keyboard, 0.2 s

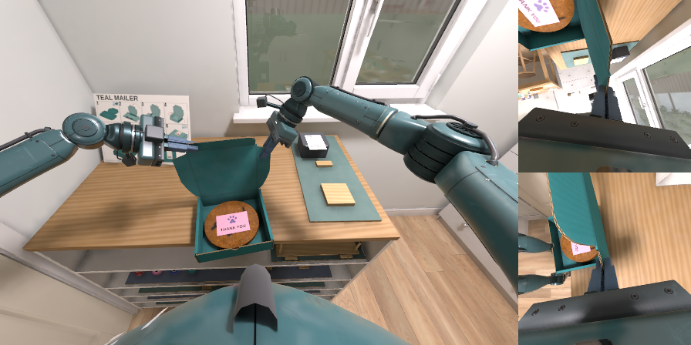R 14 353 462, -50 86 -9, -18 0 98, 2. L -178 291 412, 79 46 41, -16 -49 86, 2. Base. Camera 1419, 0 68 73, 100 0 0

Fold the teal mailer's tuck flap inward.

R> x2 L> d1 f2 s3 i8 j1 x2
